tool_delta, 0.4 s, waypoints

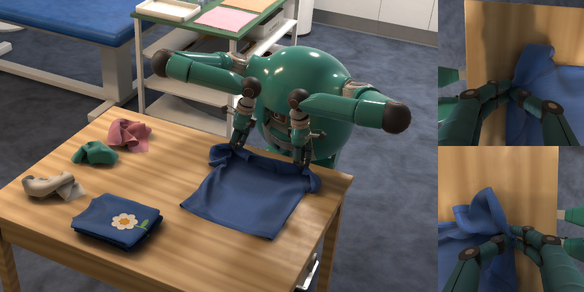R 87 1154 1761, -16 99 4, 45 3 89, 0, tips 0 -6 143, 12 6 145, -12 7 145. L 303 1153 1654, 13 99 -9, -46 -2 -89, 0, tips 0 5 142, 12 -7 144, -12 -7 145. Base. Camera 1978, 1 55 84, 100 -2 0

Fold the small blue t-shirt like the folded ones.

R499502510500498500500t500521486i500483491m500481490 L499497510500498500501t500479487i500517491m500518491 B499500500
